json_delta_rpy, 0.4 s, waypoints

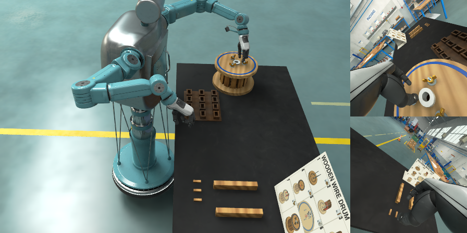R 364 -416 1164, 0 1 -100, 100 -1 0, 26, tips 16 18 124, 15 75 125, 6 43 74. L 523 328 1047, -1 1 -100, -54 84 2, 16, tips 15 -26 124, 15 -69 125, 6 -44 74. Base. Camera 582 -1382 2157, -18 70 -69, 96 28 2

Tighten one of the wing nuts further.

{"right": {"position": {"x": 0.0, "y": -0.1, "z": -1.2}, "rotation": {"roll": 0.2, "pitch": 0.4, "yaw": -0.1}, "grip": 0.26, "thumb": {"thumb_x": -0.2, "thumb_y": 0.0, "thumb_z": 0.0}, "index": {"index_x": -0.1, "index_y": 0.2, "index_z": 0.0}, "middle": {"middle_x": 0.0, "middle_y": 0.1, "middle_z": -0.8}}, "left": {"position": {"x": -0.7, "y": -1.5, "z": -0.1}, "rotation": {"roll": -0.5, "pitch": -0.6, "yaw": 38.4}, "grip": 0.17, "thumb": {"thumb_x": 1.1, "thumb_y": 0.8, "thumb_z": -0.3}, "index": {"index_x": -0.2, "index_y": 0.2, "index_z": 0.0}, "middle": {"middle_x": -0.1, "middle_y": -0.2, "middle_z": 0.1}}, "base": {"forward": -0.1, "left": -0.4, "turn_left": 0.0}}
